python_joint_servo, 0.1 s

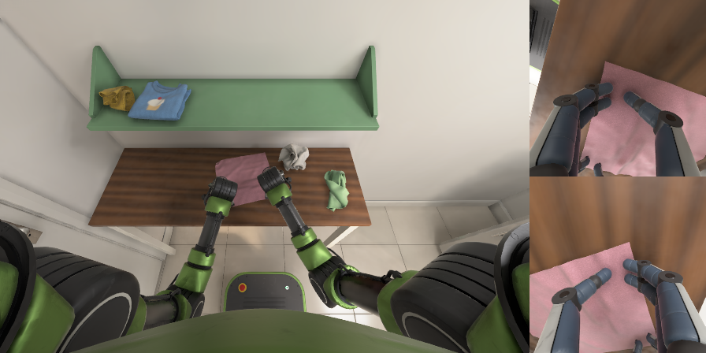R joints -29 5 99 -20 -69 -149, 511 -21 817, 1 0 -100, -100 0 -1, 16, tips 0 -17 146, 12 16 146, -12 16 146. L joints -15 -7 112 -26 -74 -138, 467 167 817, 1 0 -100, 89 45 1, 15, tips 0 17 146, 12 -15 147, -12 -16 146. Torso joints 623. Base. Camera 101 0 1614, 52 0 -85, 0 -100 0
right.servo_j([-0.511, 0.081, 1.733, -0.350, -1.196, -2.601])
right.gripper.move(0.016)
right.move_thumb(0.000, -0.017, 0.146)
right.move_index(0.012, 0.016, 0.146)
right.move_middle(-0.012, 0.016, 0.146)
left.servo_j([-0.262, -0.124, 1.958, -0.462, -1.294, -2.410])
left.gripper.move(0.015)
left.move_thumb(0.000, 0.017, 0.146)
left.move_index(0.012, -0.015, 0.147)
left.move_middle(-0.012, -0.016, 0.146)
torso.move(0.623)
base.move(0.000, 0.000, 0.000)

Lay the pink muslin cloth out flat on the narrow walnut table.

right.servo_j([-0.553, 0.016, 1.807, -0.408, -1.253, -2.499])
right.move_thumb(0.000, -0.017, 0.145)
right.move_index(0.012, 0.016, 0.147)
left.servo_j([-0.261, -0.181, 2.006, -0.423, -1.266, -2.474])
left.gripper.move(0.016)
left.move_thumb(0.000, 0.017, 0.145)
left.move_index(0.012, -0.017, 0.147)
left.move_middle(-0.012, -0.015, 0.146)
